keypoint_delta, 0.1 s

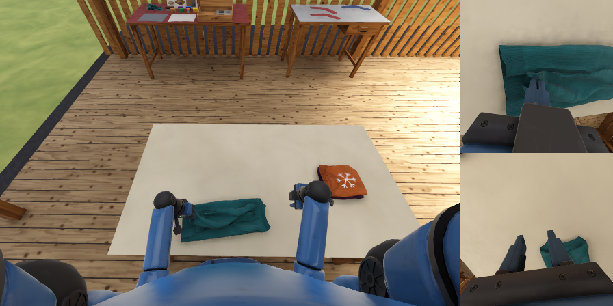R 279 768 298, -2 96 26, -8 26 -96, 40. L -176 863 254, 28 96 4, 96 -28 -2, 2. Base. Head -3 54. Camera 911, 0 81 58, 100 0 0

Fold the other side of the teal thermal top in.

R500500500500500500500500500 L498509506495501496503499496 B500500500
